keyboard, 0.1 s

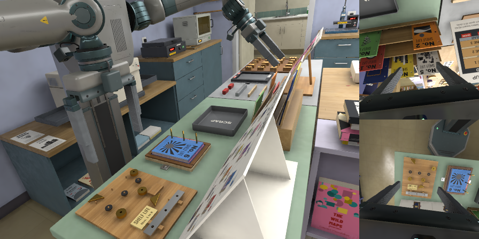R -171 244 447, 0 100 0, 54 0 84, 128. L 355 202 885, 57 74 -34, 51 0 86, 116. Camera 431, -5 42 90, 99 11 0

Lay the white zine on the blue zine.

L> d10 f6 w1 l1
